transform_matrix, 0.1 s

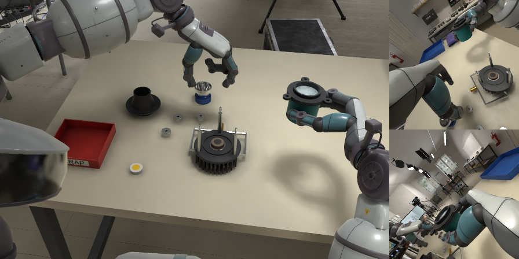R 684 -424 185, 56 80 -20, 82 -58 0, 58, tips 25 18 153, 30 96 154, 5 96 154. L 838 -211 132, 1 0 -100, -1 100 0, 45, tips 22 -12 152, 22 -100 150, 8 -55 93. Base. Camera -40 -234 746, 75 5 -66, 7 -100 0
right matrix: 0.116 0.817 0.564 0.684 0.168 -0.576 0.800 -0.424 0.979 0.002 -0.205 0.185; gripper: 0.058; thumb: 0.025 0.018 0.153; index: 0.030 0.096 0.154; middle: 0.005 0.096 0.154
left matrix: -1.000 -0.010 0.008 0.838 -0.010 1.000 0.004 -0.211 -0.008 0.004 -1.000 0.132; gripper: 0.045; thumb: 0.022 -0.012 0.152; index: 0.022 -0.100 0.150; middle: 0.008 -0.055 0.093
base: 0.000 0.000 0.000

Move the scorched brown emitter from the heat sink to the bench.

right matrix: 0.117 0.818 0.563 0.684 0.169 -0.575 0.800 -0.424 0.979 0.002 -0.206 0.185; gripper: 0.043; thumb: 0.028 0.061 0.142; index: 0.029 0.070 0.149; middle: 0.006 0.082 0.150
left matrix: -1.000 -0.008 -0.002 0.784 -0.008 1.000 0.001 -0.222 0.002 0.001 -1.000 0.157; gripper: 0.032; thumb: 0.024 -0.023 0.135; index: 0.024 -0.091 0.136
